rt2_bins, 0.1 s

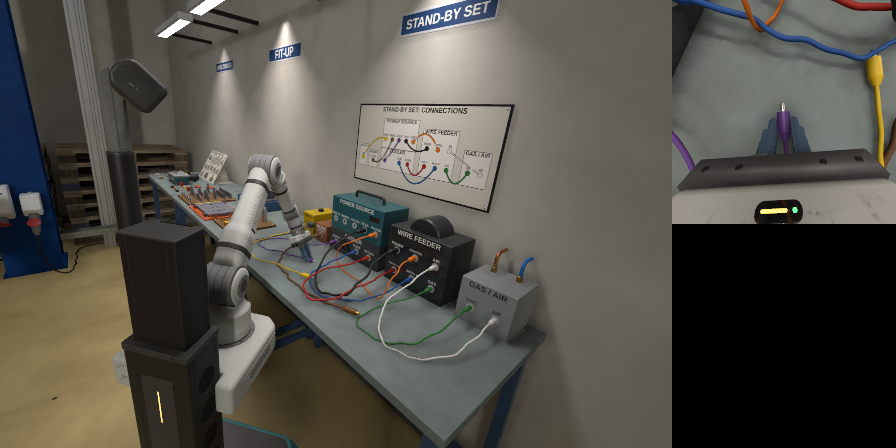R 603 -82 16, -11 -46 -88, -97 22 1, 18. Base. Camera -637 -457 616, 93 19 -31, 23 -97 7

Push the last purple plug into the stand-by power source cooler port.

0 128 128 134 128 128 128 255 128 128 128
